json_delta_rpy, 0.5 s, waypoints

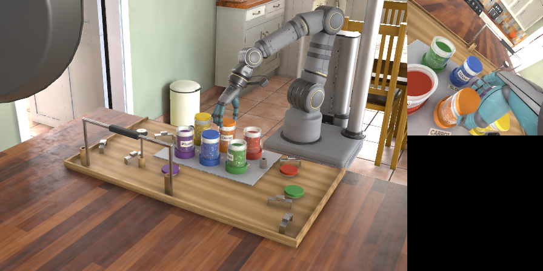R 343 -159 114, 0 2 -100, 94 -34 0, 51, tips 13 6 104, 20 70 105, 5 69 105. Base. Camera 1581 474 705, -78 -46 -42, -51 86 2

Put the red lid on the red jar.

{"arm": {"position": {"x": 3.5, "y": 22.4, "z": 24.0}, "rotation": {"roll": 0.0, "pitch": 0.0, "yaw": 8.8}, "grip": 0.82, "thumb": {"thumb_x": 0.0, "thumb_y": -6.9, "thumb_z": 0.0}, "index": {"index_x": 0.0, "index_y": 8.5, "index_z": 0.0}, "middle": {"middle_x": 0.0, "middle_y": 9.4, "middle_z": 0.0}}, "base": {"forward": 0.0, "left": 0.1, "turn_left": 0.0}}
